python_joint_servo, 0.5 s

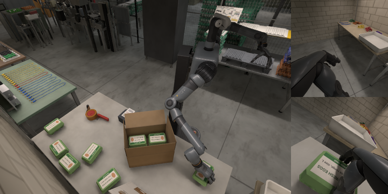R joints -40 28 37 94 73 -48 -34, 205 -637 78, 6 9 -99, 95 -31 3, 86, tips 16 -11 122, 28 91 125, 6 91 125, -17 91 121. L joints 39 107 -30 125 129 -50 23, 478 227 469, -28 -47 -84, -94 32 14, 96, tips 17 13 122, 29 -105 124, 6 -107 125, -18 -107 121. Torso joints 805. Base. Camera 12 -1125 1154, -28 67 -68, 93 36 -4
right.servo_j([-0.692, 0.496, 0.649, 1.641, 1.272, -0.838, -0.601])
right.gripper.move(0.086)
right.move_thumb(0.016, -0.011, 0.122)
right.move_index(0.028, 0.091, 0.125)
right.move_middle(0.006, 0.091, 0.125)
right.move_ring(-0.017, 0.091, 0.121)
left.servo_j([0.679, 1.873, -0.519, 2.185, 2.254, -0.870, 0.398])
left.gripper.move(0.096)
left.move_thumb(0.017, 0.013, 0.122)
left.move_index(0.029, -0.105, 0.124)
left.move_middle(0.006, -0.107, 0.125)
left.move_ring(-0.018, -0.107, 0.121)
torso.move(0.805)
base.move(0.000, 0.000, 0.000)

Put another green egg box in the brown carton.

right.servo_j([-0.615, 0.588, 0.590, 1.776, 1.316, -1.007, -0.412])
right.gripper.move(0.071)
right.move_thumb(0.019, 0.022, 0.127)
right.move_index(0.027, 0.074, 0.125)
right.move_middle(0.006, 0.079, 0.123)
right.move_ring(-0.017, 0.088, 0.121)
left.servo_j([0.675, 1.885, -0.519, 2.186, 2.268, -0.865, 0.385])
left.move_thumb(0.017, 0.013, 0.123)
left.move_index(0.030, -0.107, 0.124)
base.move(0.000, 0.000, 0.001)
